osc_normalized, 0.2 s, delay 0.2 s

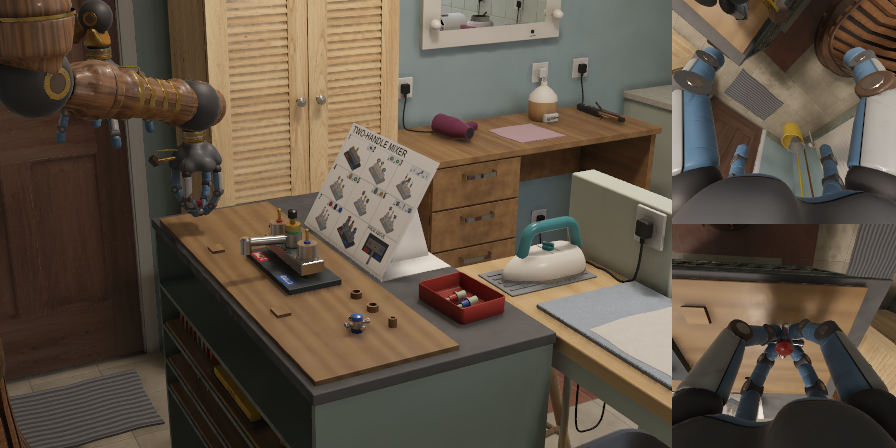R 546 409 73, 1 0 -100, 67 75 1, 18, tips 0 -19 179, 20 0 179, 0 19 178, -18 0 179. L 342 487 283, 0 0 -100, 0 -100 0, 195, tips 0 110 179, 110 0 179, 0 -110 179, -110 0 179. Base. Camera -132 -1830 884, 40 85 -35, 90 -43 -1

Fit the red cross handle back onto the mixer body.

[0.054, -0.137, 0.253, 0.000, 0.009, -0.014, 0.97, 0.000, 0.006, -0.003, -0.010, 0.002, -0.007, -0.002, -0.007, -0.006, 0.006, 0.000, -0.006, 0.000, 0.000, 0.000, 0.000, 0.000, 0.000, -1.00, 0.000, 0.000, 0.000, 0.000, 0.000, 0.000, 0.000, 0.000, 0.000, 0.000, 0.000, 0.000, 0.000, 0.000, 0.000]
